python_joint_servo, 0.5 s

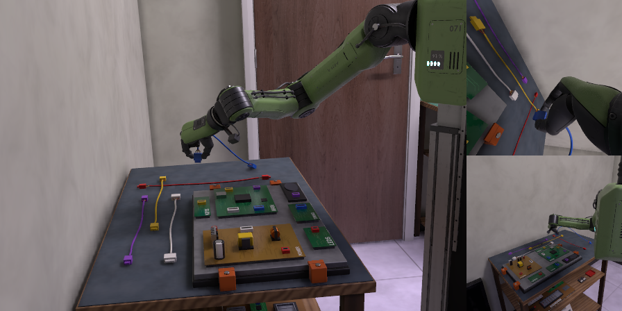R joints 0 54 108 -99 34, 395 -553 904, -36 -51 -78, 76 -65 7, 9, tips 16 28 124, 16 60 126, 7 45 62, -10 43 56. Torso joints 681. Base. Camera 1158 549 1271, -61 -75 -27, -77 64 -5
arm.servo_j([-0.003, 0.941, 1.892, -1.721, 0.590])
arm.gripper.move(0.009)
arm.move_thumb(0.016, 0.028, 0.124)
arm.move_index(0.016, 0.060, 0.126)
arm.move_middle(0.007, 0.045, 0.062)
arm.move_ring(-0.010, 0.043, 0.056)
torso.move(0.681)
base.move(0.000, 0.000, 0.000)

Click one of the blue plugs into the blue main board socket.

arm.servo_j([-0.012, 0.947, 1.902, -1.725, 0.600])
arm.gripper.move(0.000)
arm.move_thumb(0.017, 0.039, 0.122)
arm.move_index(0.017, 0.050, 0.123)
arm.move_ring(-0.010, 0.042, 0.056)
base.move(-0.022, -0.001, 0.059)
